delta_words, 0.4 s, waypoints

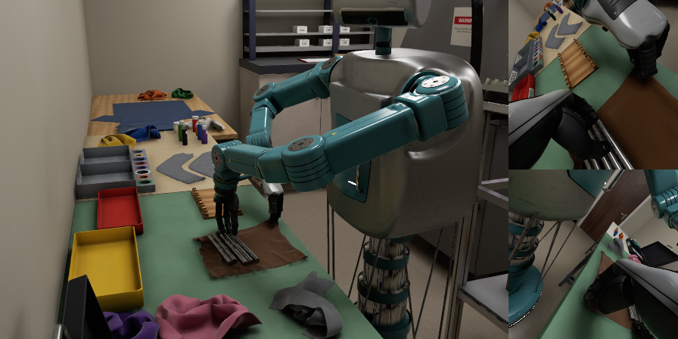R 56 568 1318, 1 100 -6, 24 -6 -97, 0, tips 11 53 119, 21 45 122, 3 57 126. L -65 560 1222, 13 95 -28, 39 -31 -87, 45, tips 15 -17 124, 21 -77 125, 4 -77 126. Base. Camera 589, 0 31 95, 100 0 0

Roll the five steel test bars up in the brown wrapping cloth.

R near 1t508514492i499490494m502487494 L left 28 up 6 away 16 tipaway 0 open 1t500500500i500500500m500500500 B500500500
